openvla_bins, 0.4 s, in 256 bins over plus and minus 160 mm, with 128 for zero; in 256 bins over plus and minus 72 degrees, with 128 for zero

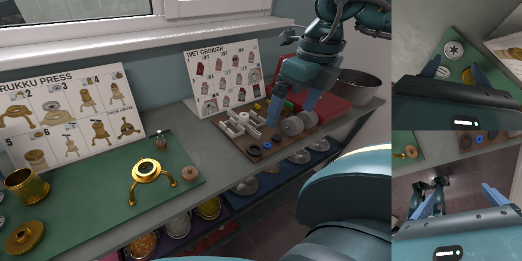R 212 -39 401, 0 75 66, 88 -32 36, 110. L -573 157 487, 1 76 65, 58 -53 62, 72. Base. Camera 516, 0 -75 -66

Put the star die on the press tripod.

128 128 128 128 128 128 255 127 136 134 129 128 127 167 128 128 128
